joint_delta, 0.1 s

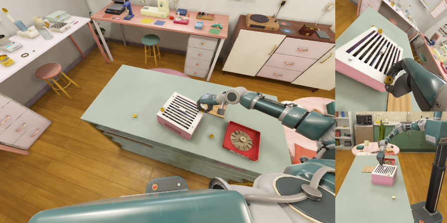R joints 48 69 -74 99 89 -35 -29, 493 -253 130, 0 0 -100, 66 75 0, 18, tips 15 28 124, 24 61 125, 6 61 124, -10 41 57, -22 41 52. Torso joints 831. Base. Head -5 58. Camera 121 -11 738, 53 -4 -85, -9 -100 0

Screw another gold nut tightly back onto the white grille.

R449509537556257521841485t502512497i499493498m499496498r500501499l500500500 E501499
